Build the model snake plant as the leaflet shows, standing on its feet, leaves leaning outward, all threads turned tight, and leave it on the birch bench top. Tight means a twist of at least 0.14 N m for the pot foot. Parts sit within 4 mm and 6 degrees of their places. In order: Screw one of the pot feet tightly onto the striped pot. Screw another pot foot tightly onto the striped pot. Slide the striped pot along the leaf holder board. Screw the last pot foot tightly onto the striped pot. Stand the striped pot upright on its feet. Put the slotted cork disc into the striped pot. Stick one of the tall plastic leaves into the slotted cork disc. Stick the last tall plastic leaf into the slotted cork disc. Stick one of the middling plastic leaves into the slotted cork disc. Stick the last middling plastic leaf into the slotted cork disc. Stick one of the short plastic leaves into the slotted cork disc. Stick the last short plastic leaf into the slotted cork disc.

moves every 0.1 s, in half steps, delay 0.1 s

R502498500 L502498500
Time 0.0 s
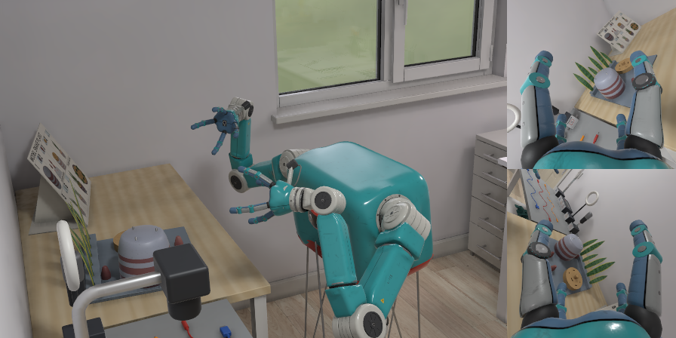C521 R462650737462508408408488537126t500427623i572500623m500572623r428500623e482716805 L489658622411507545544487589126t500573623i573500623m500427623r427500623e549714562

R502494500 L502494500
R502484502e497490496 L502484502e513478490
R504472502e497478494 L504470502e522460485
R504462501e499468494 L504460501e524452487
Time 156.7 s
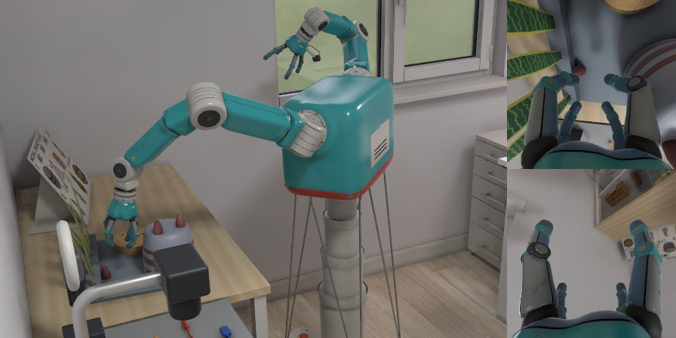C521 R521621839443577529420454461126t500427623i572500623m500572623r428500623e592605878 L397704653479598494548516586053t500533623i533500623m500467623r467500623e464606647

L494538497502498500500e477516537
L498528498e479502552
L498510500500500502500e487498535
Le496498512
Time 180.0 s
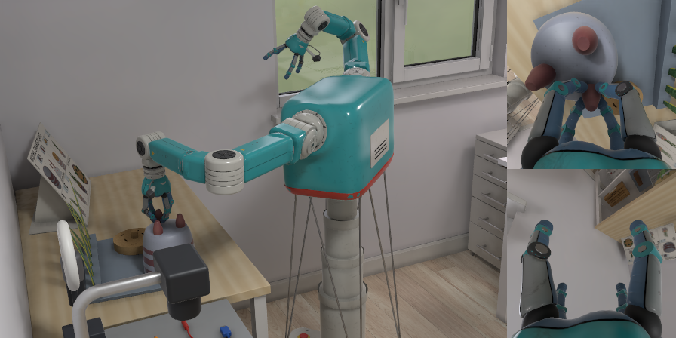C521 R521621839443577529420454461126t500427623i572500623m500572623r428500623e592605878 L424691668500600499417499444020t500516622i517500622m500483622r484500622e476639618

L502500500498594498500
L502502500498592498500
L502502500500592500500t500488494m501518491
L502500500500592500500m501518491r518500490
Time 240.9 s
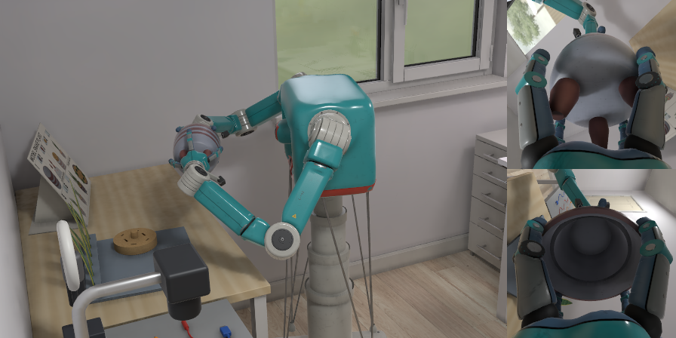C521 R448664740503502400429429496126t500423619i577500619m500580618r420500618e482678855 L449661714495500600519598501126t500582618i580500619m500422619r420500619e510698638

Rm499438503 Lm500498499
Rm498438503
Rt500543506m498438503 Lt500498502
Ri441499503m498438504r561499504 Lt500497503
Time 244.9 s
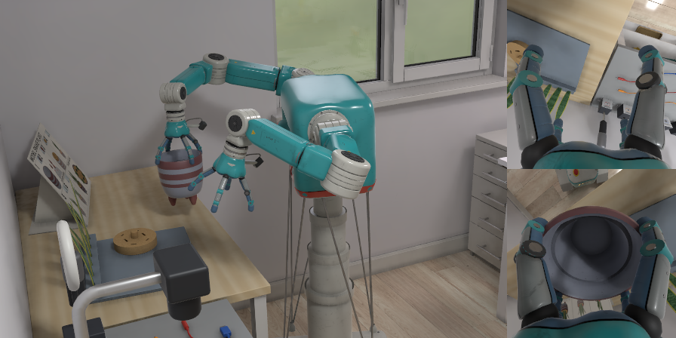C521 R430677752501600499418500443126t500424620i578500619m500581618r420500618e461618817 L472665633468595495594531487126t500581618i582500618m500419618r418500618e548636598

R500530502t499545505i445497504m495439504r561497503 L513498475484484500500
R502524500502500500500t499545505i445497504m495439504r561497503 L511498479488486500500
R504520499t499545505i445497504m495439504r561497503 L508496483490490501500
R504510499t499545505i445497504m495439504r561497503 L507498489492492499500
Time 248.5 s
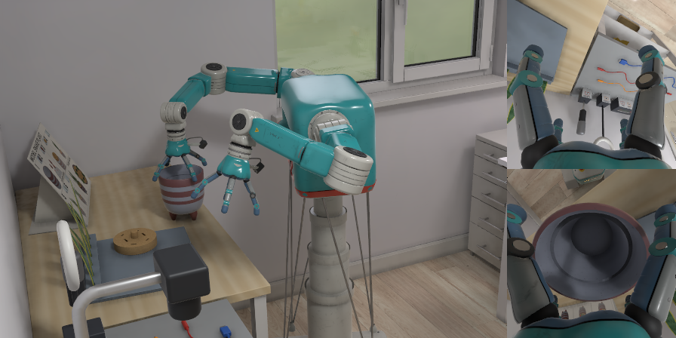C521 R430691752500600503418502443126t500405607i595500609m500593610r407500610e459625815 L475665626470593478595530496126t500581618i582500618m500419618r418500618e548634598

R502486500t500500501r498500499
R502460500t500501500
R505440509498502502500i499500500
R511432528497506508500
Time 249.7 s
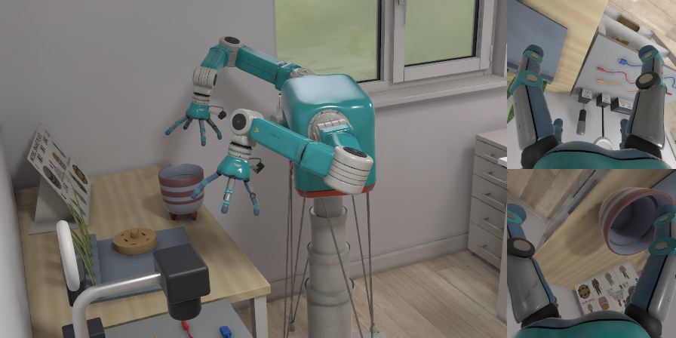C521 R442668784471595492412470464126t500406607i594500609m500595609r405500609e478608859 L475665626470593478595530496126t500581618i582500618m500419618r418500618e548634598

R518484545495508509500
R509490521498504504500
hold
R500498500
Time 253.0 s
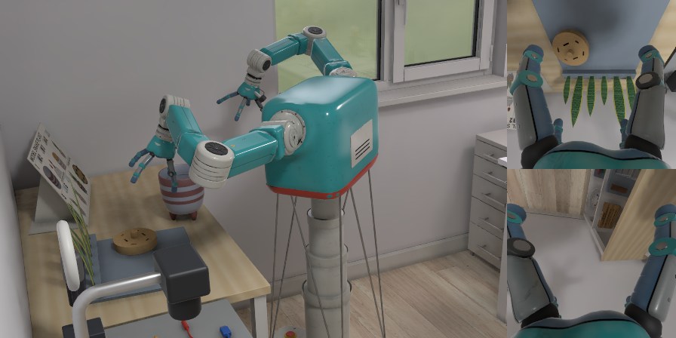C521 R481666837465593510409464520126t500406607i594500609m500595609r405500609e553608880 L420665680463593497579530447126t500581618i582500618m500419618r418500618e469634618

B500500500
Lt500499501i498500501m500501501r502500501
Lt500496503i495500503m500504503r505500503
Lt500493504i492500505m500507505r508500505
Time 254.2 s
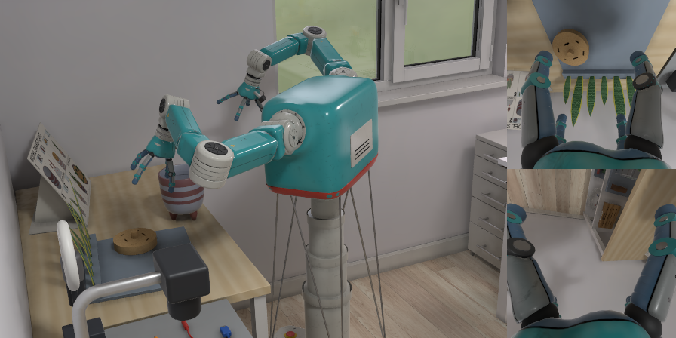C521 R481666837465593510409464520126t500406607i594500609m500595609r405500609e553608880 L420665680463593497579530447126t500573623i573500623m500428623r427500623e468635618

Re500500500 L500498498e481552510
Le480554514
Le484540512
hold
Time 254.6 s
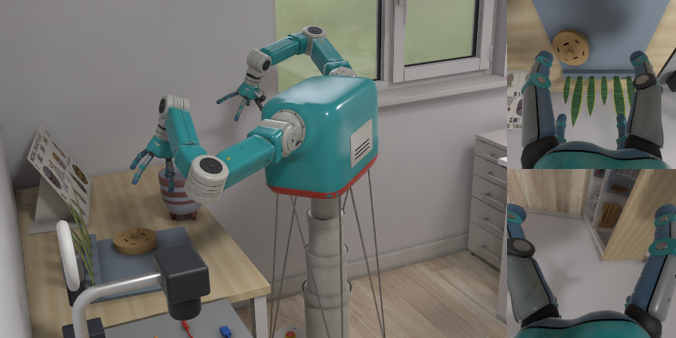C521 R481666837465593510409464520126t500406607i594500609m500595609r405500609e553608880 L420665680463593497579530447126t500573623i573500623m500428623r427500623e464646620

hold
hold
hold
L486518512501496492500t500496500i497500500m500504500r504500500e498466498
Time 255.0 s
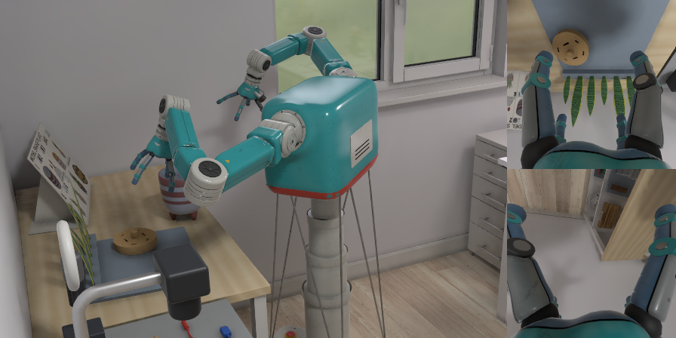C521 R481666837465593510409464520126t500406607i594500609m500595609r405500609e553608880 L420665680463593497579530447126t500573623i573500623m500428623r427500623e464646620

L471538524504494484500t500488500i488500500m500512500r512500500e489444507
L457552533505490480500t500488500m500512500r512500500e467474522
L451562536507488477500t500490500i490500500m500511500r511500500e449528540
L447566540507488475500t500494500i490500500m500511500r511500500e441546553
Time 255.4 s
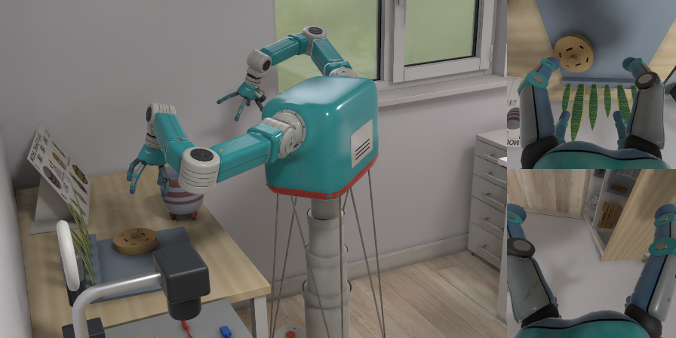C521 R481666837465593510409464520126t500406607i594500609m500595609r405500609e553608880 L412677687477597498586519453106t500560623i561500624m500440623r440500623e457642625

L448568542505490474500t500495500i489500500m500512500r511500500e444542555
L455562539503490476500t500495500i490500500m500512500r511500500e450544558
L459556533503490478500t500494500i490500500m500512500r511500500e459544555
L469552524502492484500t500493500i489500500m500512500r511500500e475538541
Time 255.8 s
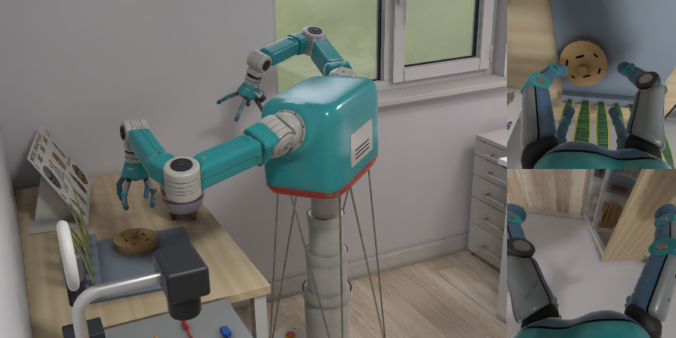C521 R481666837465593510409464520126t500406607i594500609m500595609r405500609e553608880 L402691695496600499592503461085t500553623i549500624m500454623r453500623e446651638

L482550514501496492500t500492500i489500500m500512500r512500500
L493542507500498498500t500491500i488500500m500512500r512500500
L498534502t500492500i488500500m500505500r511500500
L500520498t500489500i494500500m500505500r506500500
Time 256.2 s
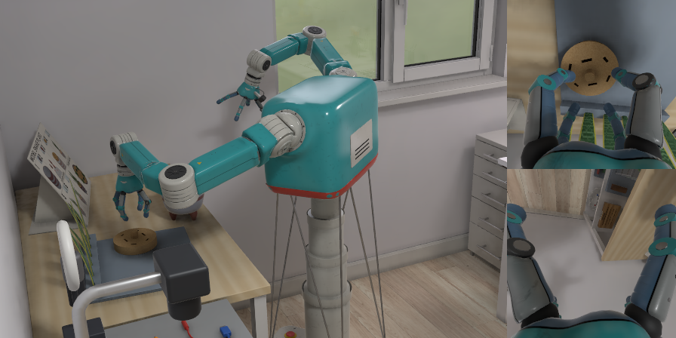C521 R481666837465593510409464520126t500406607i594500609m500595609r405500609e553608880 L399701698500600499593500463063t500543623i535500624m500467623r466500624e445657642

L502506498t500488500i494500500m500503500r504500500
L502498500502500500500t500497499i493500498m500507498r506500498
Lt500488496i478500492m500521492r521500492
Lt500497499i496500499m500503499r503500499
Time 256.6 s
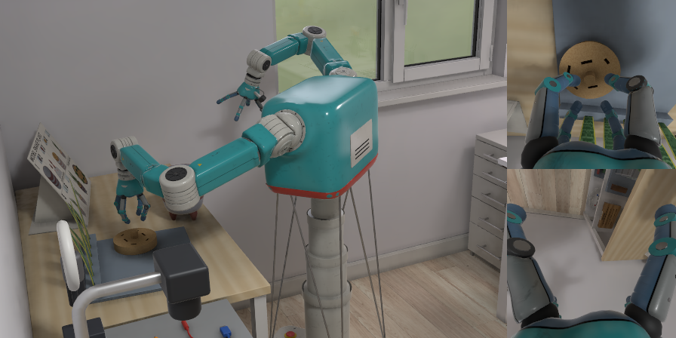C521 R481666837465593510409464520126t500406607i594500609m500595609r405500609e553608880 L400702698500600500593500463044t500532622i524500622m500475621r476500621e445657641

Lt500488497i488500495m500511496r512500496
Lt500501502i511500504m500490504r489500504
Li510500503m500491503
hold
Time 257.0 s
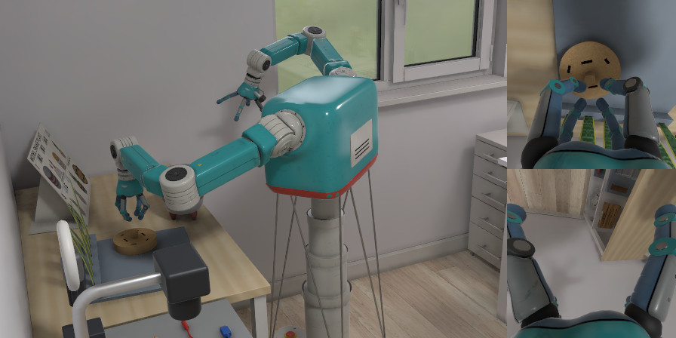C521 R481666837465593510409464520126t500406607i594500609m500595609r405500609e553608880 L400702698500600500593500463039t500528623i525500622m500475622r475500622e445657641

L500498500r495500501
Lt500501500
hold
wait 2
L500522502t500499500i499500500m500501500r501500500
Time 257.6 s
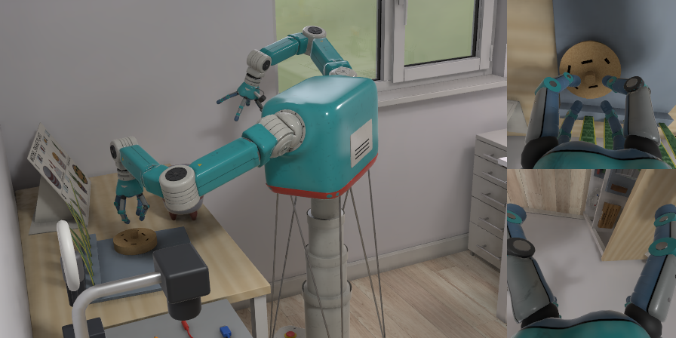C521 R481666837465593510409464520126t500406607i594500609m500595609r405500609e553608880 L399702698500600500593500463046t500530623i530500623m500471623r470500623e445658642

L499548504t500491497i487500496m500513496r514500496
L499554504t500497500i497500500m500503500r504500500
L500546502t500492498i488500496m500511497r512500496
L502536500t500483492i476500487m500524488r524500487
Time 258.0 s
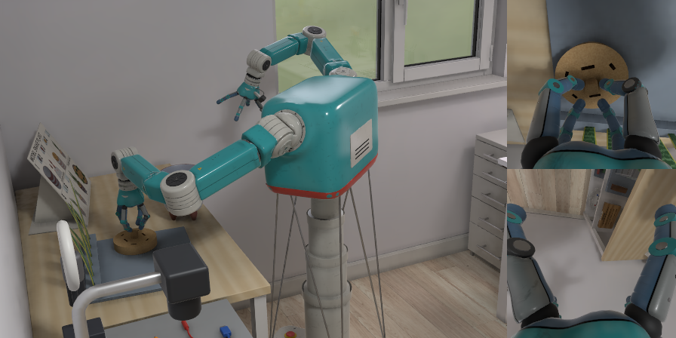C521 R481666837465593510409464520126t500406607i594500609m500595609r405500609e553608880 L399713699500600500593500463033t500524622i522500622m500478622r478500622e446663643

L502526498t500499500i497500500m500503500r503500500
L502514500t500507503i510500504m500490504r490500504
Lt500510505i513500506m500487506r487500506
Lt500505502m500491503r491500503
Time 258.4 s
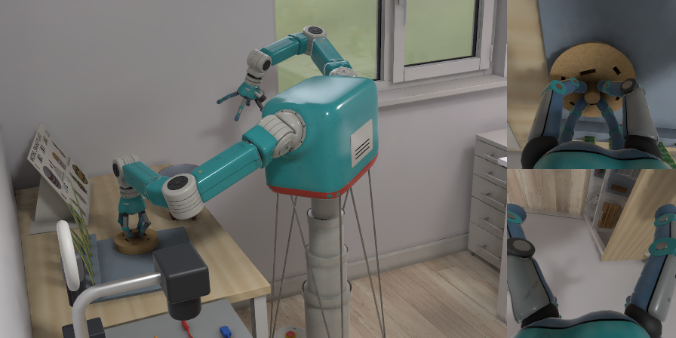C521 R481666837465593510409464520126t500406607i594500609m500595609r405500609e553608880 L399717699500600500593500463033t500524623i522500622m500477623r478500623e446664643

Lt500501501i503500501m500497501r497500501
Li499500500
Lm500501500
Lt500494500i494500500m500506500r506500500
Li494500500
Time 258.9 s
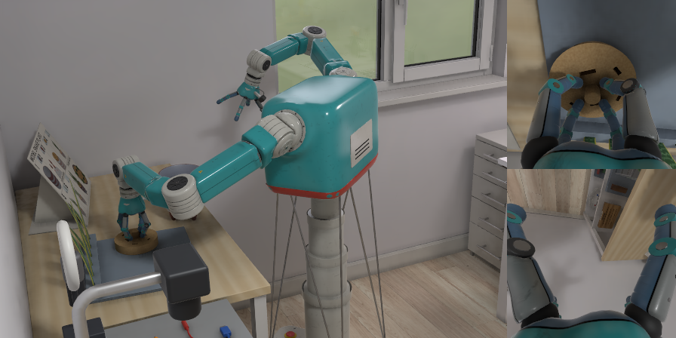C521 R481666837465593510409464520126t500406607i594500609m500595609r405500609e553608880 L399717699500600500593500463037t500525624i525500623m500475624r474500624e446664643

Lt500494500i494500500m500506500r506500500
Lt500494499i494500499m500507499r507500499
Lt500494499i494500499m500507499r507500499
Lt500499500i494500500m500506500r506500500
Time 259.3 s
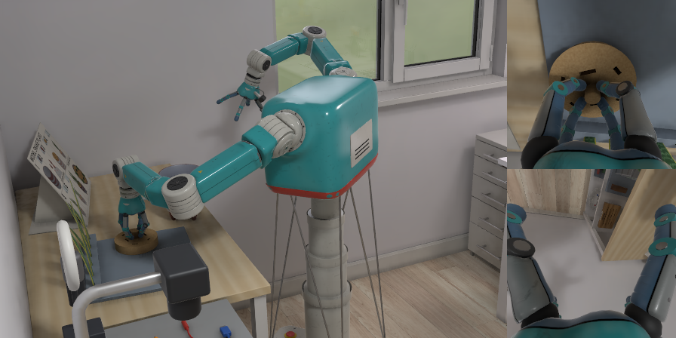C521 R481666837465593510409464520126t500406607i594500609m500595609r405500609e553608880 L399717699500600500593500463021t500517623i518500623m500482623r482500623e446664643

Li495500500m500501500r505500500
Lt500492497i490500495m500511495r511500495
Lt500478487i472500479m500529479r529500479
Lt500469476i460500462m500540462r540500461
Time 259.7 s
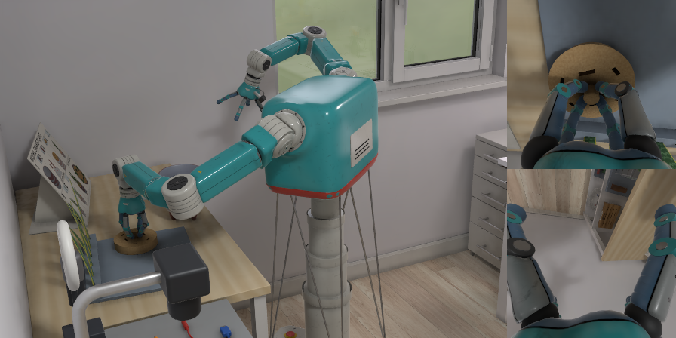C521 R481666837465593510409464520126t500406607i594500609m500595609r405500609e553608880 L399717699500600500593500463017t500515623i515500623m500485623r485500624e446664643

Lt500468473i459500457m500542457r541500456
Lt500469474i460500459m500541459r541500458
hold
hold
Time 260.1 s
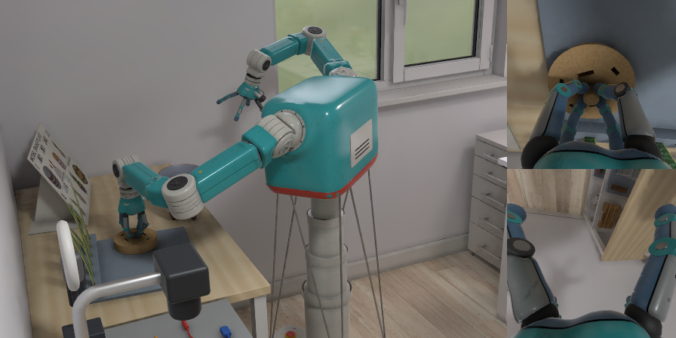C521 R481666837465593510409464520126t500406607i594500609m500595609r405500609e553608880 L399717699500600500593500463014t500513622i514500622m500486622r486500622e446664643

L500470500
L502440500
L504418502
L505406507
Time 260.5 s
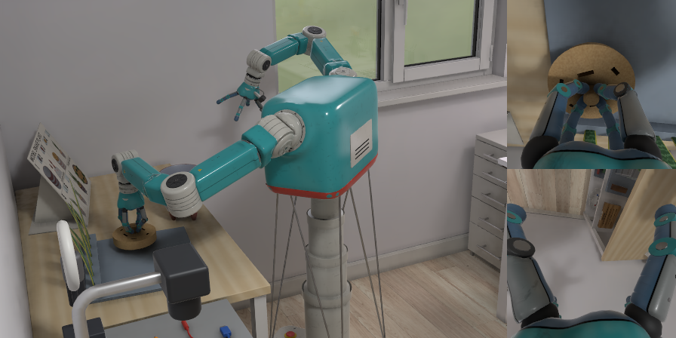C521 R481666837465593510409464520126t500406607i594500609m500595609r405500609e553608880 L399709699500600500593500463014t500513622i514500622m500486622r486500622e445660643

L511398524500504500500e479446509
L519394541500506500500e472422517
L526394552500506500500e473418521
L529398558500506500500e474420531
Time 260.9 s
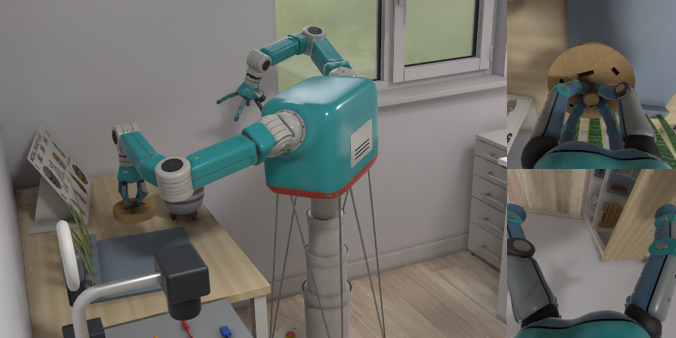C521 R481666837465593510409464520126t500406607i594500609m500595609r405500609e553608880 L402687705500600500592500460014t500513622i514500622m500486622r486500622e440645646

L534408569500508500500e472426543
Re500500500 L536420579500508498500e473436553
L541436586500510498500e474446563
L541450588500510500500e475460567
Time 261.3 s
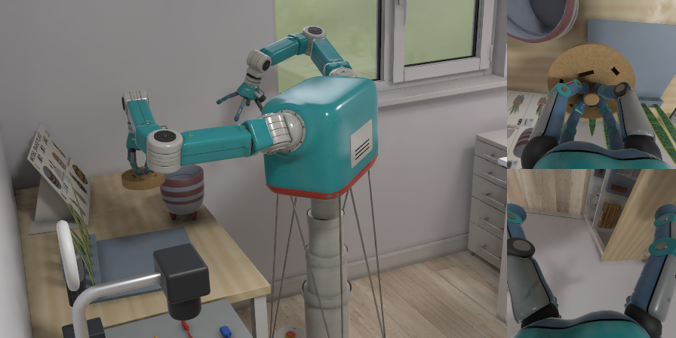C521 R481666837465593510409464520126t500406607i594500609m500595609r405500609e553608880 L409669721500600500589500455014t500513622i514500622m500486622r486500622e434631657

L539470586502510500500e479466568
L536488579502510500500e484476562
L532512567500508500500
L527528556500506500500
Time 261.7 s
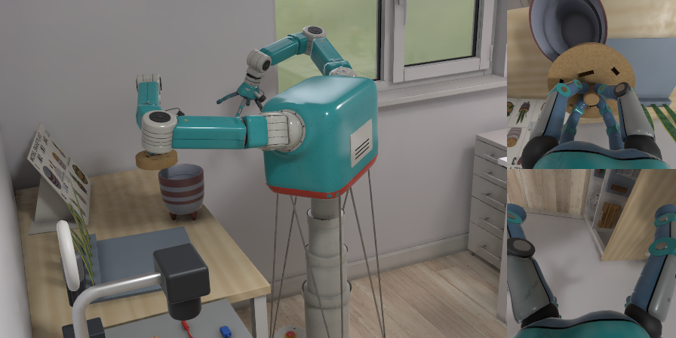C521 R481666837465593510409464520126t500406607i594500609m500595609r405500609e553608880 L417664739500600500585500448014t500513622i514500622m500486622r486500622e430626671

L520532545502504500500
L517530537502504500500
L515524528i460499460r540499459
L511518522500502500500
